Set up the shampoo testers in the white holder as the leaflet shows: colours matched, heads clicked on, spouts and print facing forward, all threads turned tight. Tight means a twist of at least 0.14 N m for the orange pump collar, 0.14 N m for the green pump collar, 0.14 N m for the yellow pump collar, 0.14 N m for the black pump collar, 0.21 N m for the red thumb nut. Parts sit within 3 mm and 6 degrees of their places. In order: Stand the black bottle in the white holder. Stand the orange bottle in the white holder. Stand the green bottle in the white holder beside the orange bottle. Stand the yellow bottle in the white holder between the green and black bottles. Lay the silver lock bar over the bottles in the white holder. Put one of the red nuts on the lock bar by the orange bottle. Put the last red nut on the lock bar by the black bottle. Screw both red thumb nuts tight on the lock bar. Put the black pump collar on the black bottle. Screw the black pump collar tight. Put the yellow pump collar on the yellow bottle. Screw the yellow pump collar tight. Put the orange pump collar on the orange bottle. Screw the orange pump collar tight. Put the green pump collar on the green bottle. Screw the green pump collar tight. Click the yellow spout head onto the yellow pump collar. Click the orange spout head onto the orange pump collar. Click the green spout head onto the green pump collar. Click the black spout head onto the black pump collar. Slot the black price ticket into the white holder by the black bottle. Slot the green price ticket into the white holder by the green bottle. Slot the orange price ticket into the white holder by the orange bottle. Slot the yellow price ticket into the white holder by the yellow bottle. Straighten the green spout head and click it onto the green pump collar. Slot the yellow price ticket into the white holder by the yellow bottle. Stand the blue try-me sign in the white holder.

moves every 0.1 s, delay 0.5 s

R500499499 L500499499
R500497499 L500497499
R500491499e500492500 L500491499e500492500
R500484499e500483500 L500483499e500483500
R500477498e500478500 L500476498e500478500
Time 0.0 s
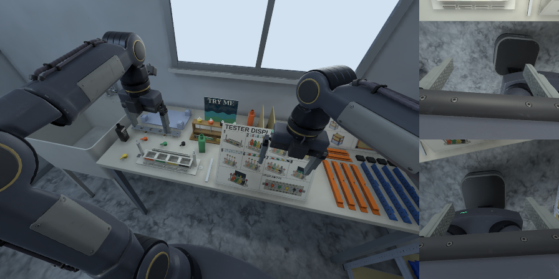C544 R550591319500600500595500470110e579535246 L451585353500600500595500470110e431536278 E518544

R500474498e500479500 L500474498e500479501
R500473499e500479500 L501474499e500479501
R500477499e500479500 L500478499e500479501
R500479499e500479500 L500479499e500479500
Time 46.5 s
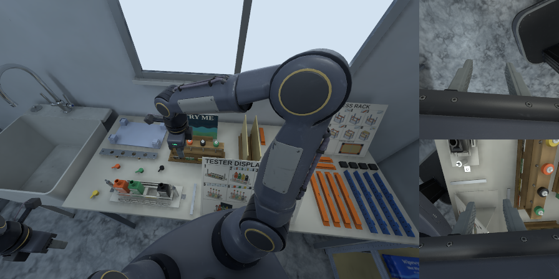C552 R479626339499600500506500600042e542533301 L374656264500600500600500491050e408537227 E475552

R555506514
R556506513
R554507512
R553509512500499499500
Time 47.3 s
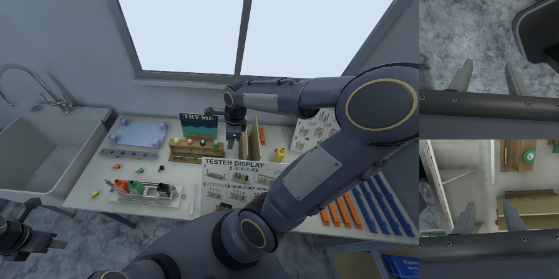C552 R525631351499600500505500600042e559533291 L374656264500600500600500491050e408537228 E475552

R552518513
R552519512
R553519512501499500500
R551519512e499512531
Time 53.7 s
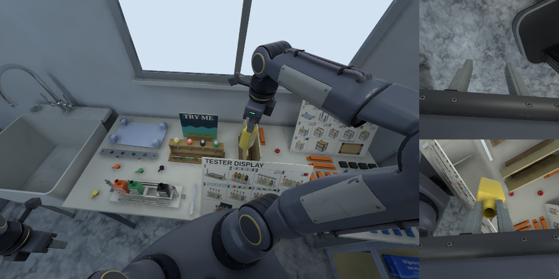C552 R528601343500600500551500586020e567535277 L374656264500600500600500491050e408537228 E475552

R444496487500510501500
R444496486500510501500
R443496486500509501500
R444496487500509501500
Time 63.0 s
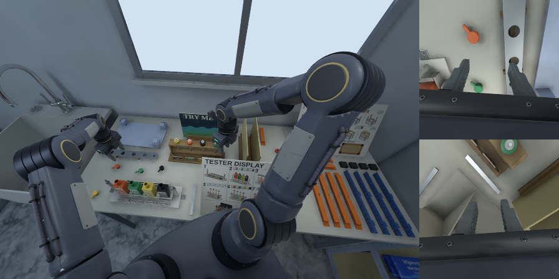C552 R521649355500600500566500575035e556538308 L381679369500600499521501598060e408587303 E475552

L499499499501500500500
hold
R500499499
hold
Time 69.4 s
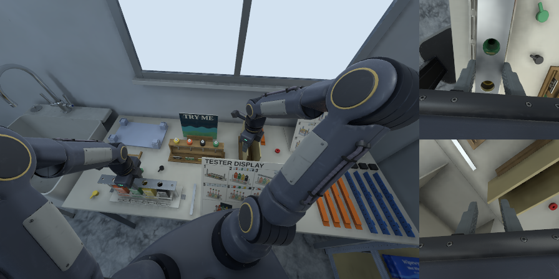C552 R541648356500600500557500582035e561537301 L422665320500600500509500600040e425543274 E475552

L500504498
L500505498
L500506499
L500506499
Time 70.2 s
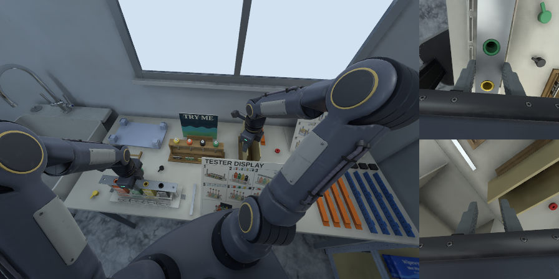C552 R541648356500600500557500582035e561537302 L422670321499600500509500600040e426545278 E475552

hold
hold
hold
L500493499
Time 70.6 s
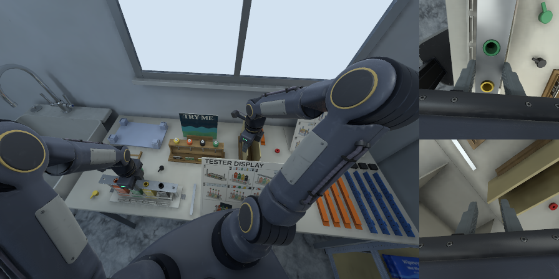C552 R541648356500600500557500582035e561537302 L422670321500600500509500600040e425545278 E475552

L500488499
L500490499
hold
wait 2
L500500499500500498500
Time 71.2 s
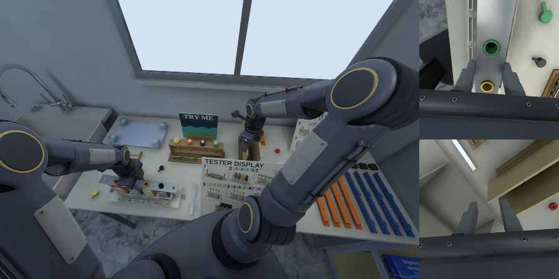C552 R541648356500600500557500582035e561537301 L422668321500600500509500600040e425544276 E475552

L500501498500500496500
L500502498500500494500
L501503499499499493500
L500504499
L500504498500500498500
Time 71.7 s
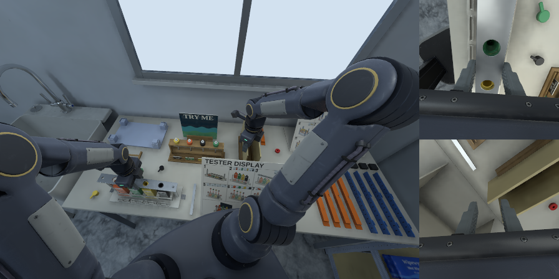C552 R541648356500600500557500582035e561537301 L422667321500600500509500600040e425544276 E475552

L501504498
L501505499
L500505499
L500504499
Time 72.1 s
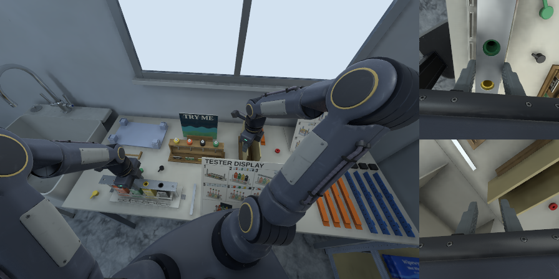C552 R541648356500600500557500582035e561537301 L423669321509600499508500600040e420546276 E475552

L500504499
L500505499
L500504499
L500502499
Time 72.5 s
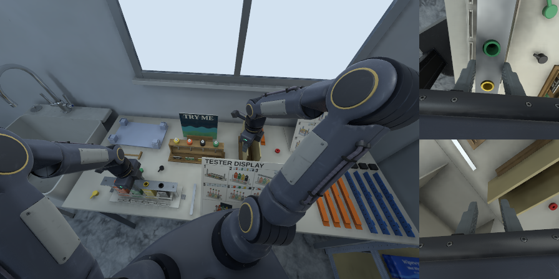C552 R541648356500600500557500582035e561537301 L423671321509600499509500600040e419547278 E475552

hold
hold
L500500499500500500513
hold
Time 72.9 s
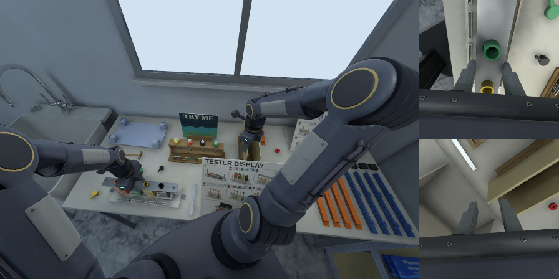C552 R541648356500600500557500582035e561537301 L423673320509600499508500600040e419548279 E475552

hold
hold
L500500499
hold
hold
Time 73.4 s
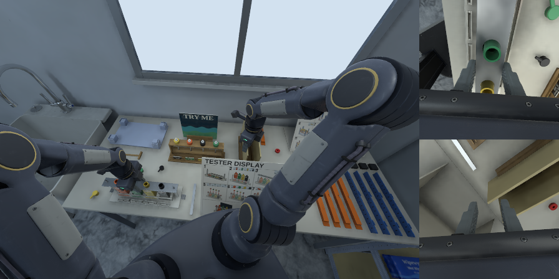C552 R541648356500600500557500582035e561537302 L423673321509600499508500600040e419548279 E475552

hold
R508494503500500500511 L500492499
R518489508 L499484497500502500500
R533489515 L493475490500508500500
R543495519 L485469481500516501500
R548504522 L477467473501524501500
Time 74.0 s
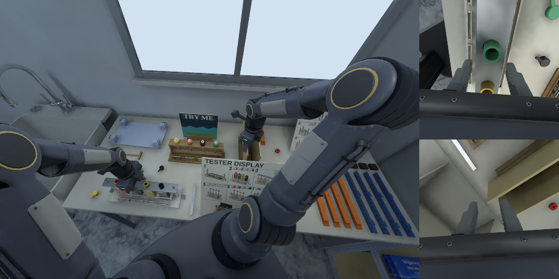C552 R541648356500600500557500582035e561537301 L423673320509600499508500600053e419548279 E475552

R546513521 L474470469501529502500
R544523521 L470473464500531502500
R541529519 L469477462500531502500
R538535517 L466483461501531502500
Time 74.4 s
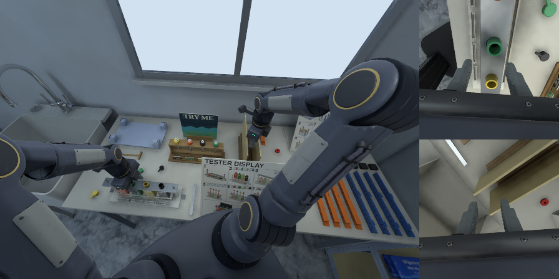C552 R553645362500600500557500582045e562538302 L420664317509600498520500598053e418543270 E475552

R535537516 L466490460501530502500
R534538516 L466497459501529501500
R534538516 L466501459501528501500
R535538516 L464505459501529501500
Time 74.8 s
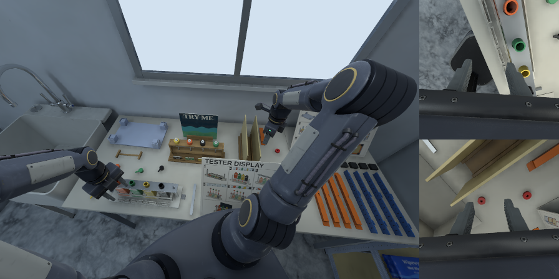C552 R571654372500600499557501582046e566544312 L408653303505600497560500580053e413537251 E475552

R533536515 L465507459501529501500
R527530513 L465509459501530501500
R519522509 L468509461501529501500
R509510504 L474509468501524501500
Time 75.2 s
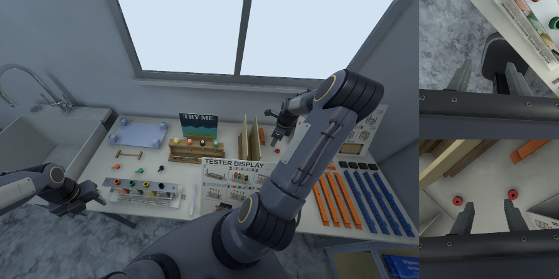C552 R586670379500600499557501582046e573556325 L393650286502600498587499549053e411535236 E475552

R503503501 L480507477501518501500
L489503488501510500500
L496501495
hold
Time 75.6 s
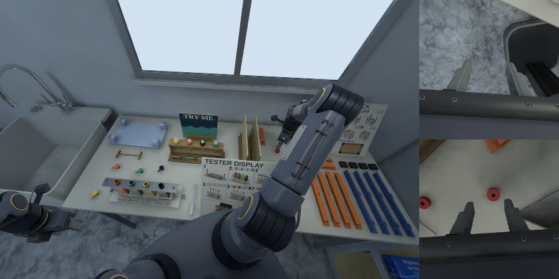C552 R598683384500600499557501582046e579569332 L379654270500600499600500508053e410536230 E475552

hold
R499506498
R499515497
R500522497
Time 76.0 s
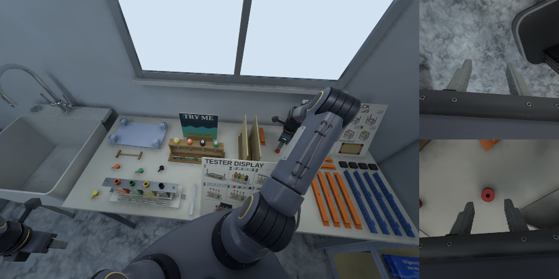C552 R599684385500600500557500582046e579570333 L374656264500600501600500491053e409536229 E475552

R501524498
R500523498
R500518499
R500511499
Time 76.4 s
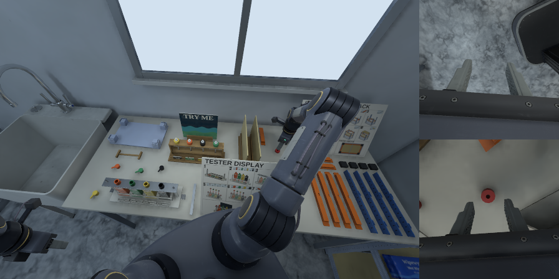C552 R598687385500600500557500582046e580572334 L374656264500600500600500491053e409536229 E475552

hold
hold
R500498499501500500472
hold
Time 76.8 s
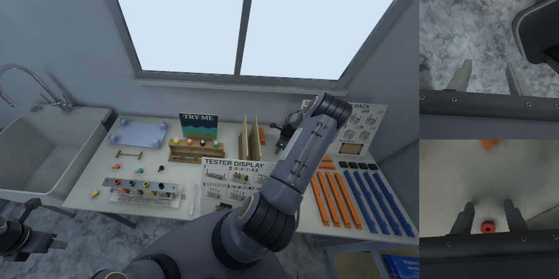C552 R599697384500600499557500582046e581578336 L374656264500600500600500491053e409536229 E475552

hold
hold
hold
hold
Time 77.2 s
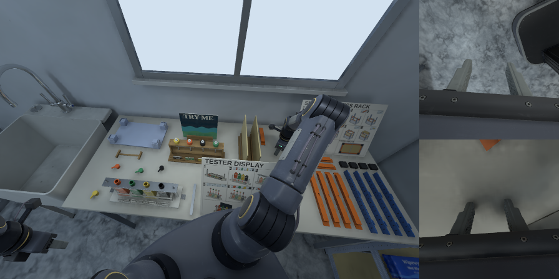C552 R599698384500600500557500582046e581579337 L374656264500600500600500491053e409536229 E475552

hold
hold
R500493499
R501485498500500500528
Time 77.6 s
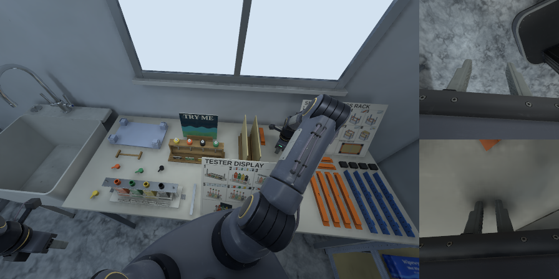C552 R599698384500600500557500582018e581579336 L374656264500600500600500491053e409536229 E475552

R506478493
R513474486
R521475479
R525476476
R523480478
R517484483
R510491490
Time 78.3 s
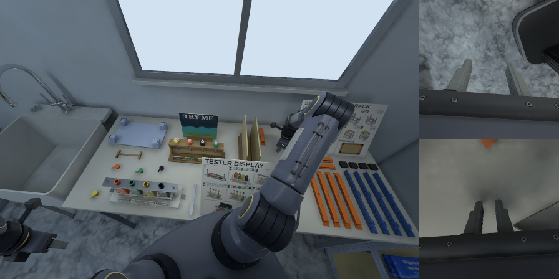C552 R600691383500600500557500582023e582573332 L374656264500600500600500491053e409536229 E475552

R503497496
hold
hold
R506502494
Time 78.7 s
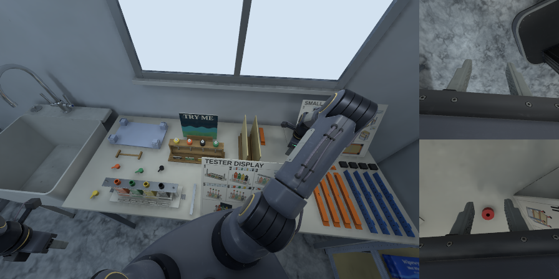C552 R610682374500600500557500582046e585567325 L374656264500600500600500491053e409536229 E475552

R512507489
R513515487
R510521489
R506525493
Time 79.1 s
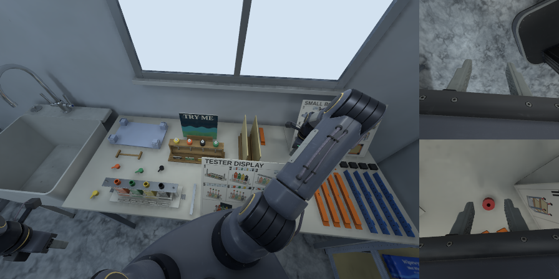C552 R611681373500600500557500582046e585566324 L374656264500600500600500491053e409536229 E475552

R502526497
R500523499
R500517499
R500509499
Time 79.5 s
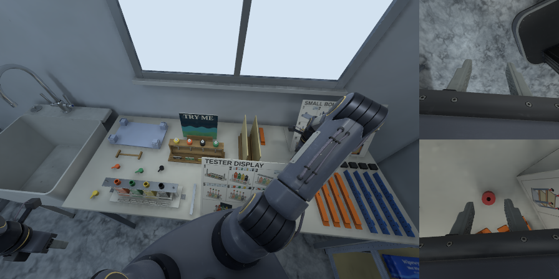C552 R616688368500600500557500582046e588570324 L374656264500600500600500491053e409536229 E475552

hold
hold
R499499499500500500472
hold
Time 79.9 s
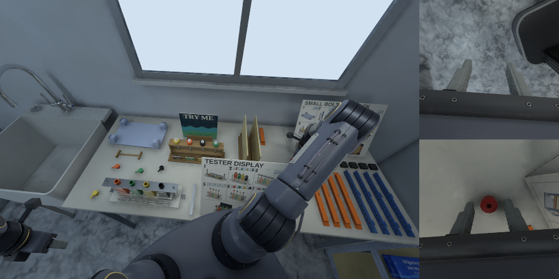C552 R617697368500600500557500582046e591576326 L374656264500600500600500491053e409536229 E475552

hold
R500499499
hold
hold
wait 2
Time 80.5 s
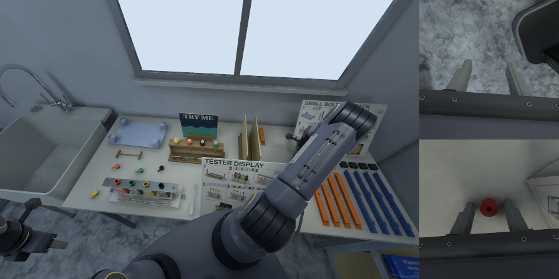C552 R616698368500600500557500582046e591577327 L374656264500600500600500491053e409536229 E475552

hold
R500499499500500500490
hold
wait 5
R498492499
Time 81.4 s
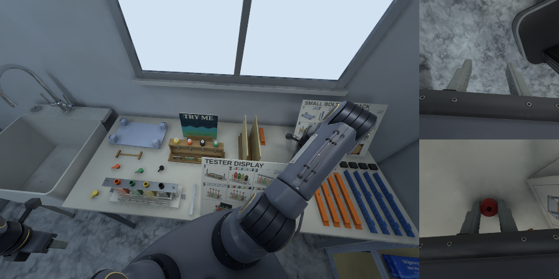C552 R617698368500600500557500582025e591577327 L374656264500600500600500491053e409536229 E475552

R495482500
R483470504500497500500
R470462507500494500500
R463457508500492500500
R463457508500492500500
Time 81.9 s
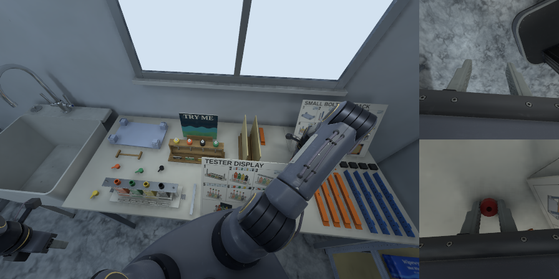C552 R617698368500600500557500582025e591576327 L374656264500600500600500491053e409536229 E475552

R463458509500493500500
R463458508499493501500
R462459507499492501500
R460460507500492500500
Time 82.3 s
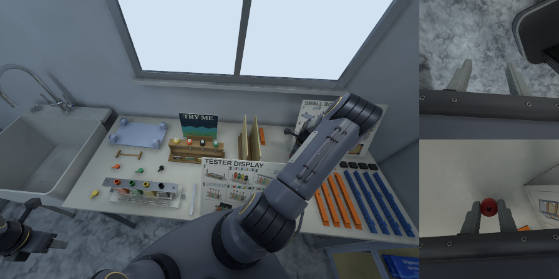C552 R608685370500600500552500585025e583564324 L374656264500600500600500491053e409536229 E475552

R457466504500493500500
R453472500500493500500
R449481496500492501500
R445488492500492501500
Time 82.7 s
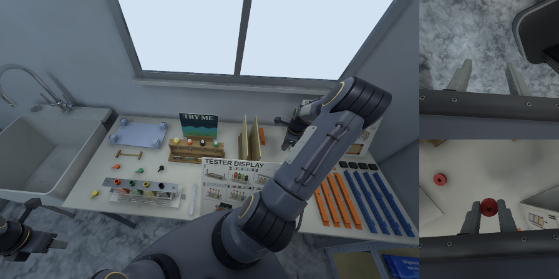C552 R592667374500600500543500590025e575553319 L374656264500600500600500491053e409536229 E475552

R445495490500493500500 L500499499
R445499489500493500500
R444500488500493501500
R445500487499494501500
